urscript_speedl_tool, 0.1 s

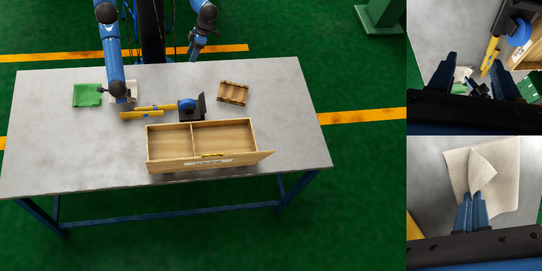R -289 1419 982, -7 88 46, -12 -47 88, 3. L 39 1242 1102, -29 91 -30, 17 -26 -95, 54. Base. Camera 2312, 7 88 48, 100 -8 0

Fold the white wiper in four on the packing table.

speedl(in_tool([-0.003, -0.016, 0.000, 0.21, 0.00, 0.00]), a=5) # right
rq_move(196) # right
speedl(in_tool([0.000, 0.000, 0.000, 0.00, 0.00, 0.00]), a=5) # left
rq_move(109) # left
set_base([0.000, 0.000, 0.00])
